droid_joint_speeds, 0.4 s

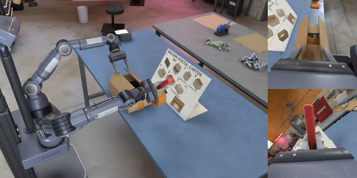R joints 77 31 81 81 -41 4 28, 636 -461 321, 100 0 0, 0 -79 -62, 22. L joints -18 51 -12 42 39 84 -83, 619 -26 178, 0 -77 -64, -100 0 0, 75. Torso joints 336. Base. Camera -16 -1264 1083, 40 68 -61, 87 -50 1

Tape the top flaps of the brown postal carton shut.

[0.02, 0.05, -0.12, 0.17, -0.01, -0.23, -0.03, 1.00, 0.02, 0.00, 0.01, 0.11, 0.00, -0.08, -0.08, 0.35, 0.000, 0.000, 0.000, 0.000]
